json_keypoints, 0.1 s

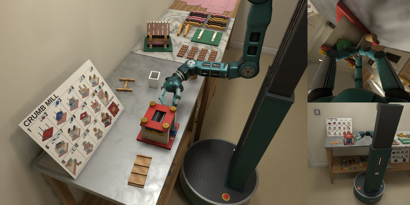R 316 236 938, -16 88 -45, -96 -25 -15, 13, tips 0 -16 151, 8 4 151, -16 9 150. Base. Camera 88 965 1700, 28 -67 -69, -92 -39 0
{"arm": {"points": [336.1, 130.1, 992.0, 331.9, 239.7, 940.5, 300.7, 231.4, 935.8], "thumb": [0.0, -16.5, 150.6], "index": [7.8, 4.5, 151.2], "middle": [-15.9, 9.2, 150.1]}, "base": [0.0, 0.0, 0.000]}

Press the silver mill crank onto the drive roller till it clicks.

{"arm": {"points": [335.9, 130.7, 992.7, 325.7, 238.5, 940.0, 306.6, 233.4, 937.1], "thumb": [-2.0, 4.9, 138.3], "index": [-9.4, -5.8, 139.0], "middle": [6.0, -12.7, 133.0]}, "base": [0.0, 0.0, 0.001]}
